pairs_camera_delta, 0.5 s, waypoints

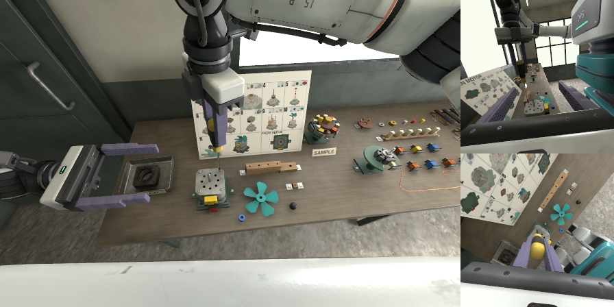R -32 -42 391, 0 59 81, 53 68 -50, 29. L -182 39 361, 99 -5 11, 11 80 -59, 113. Base. Head -1 54. Camera 1353, 0 -59 -81

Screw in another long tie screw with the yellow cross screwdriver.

R: position x=-1 y=+0 z=+0 rotation rx=+0.5 ry=-39.4 rz=-54.5 grip=-28 | L: position x=+0 y=+0 z=+0 | base forward=+0 left=+0 turn_left=+0.0 | head pan=+0.0 tilt=-0.1
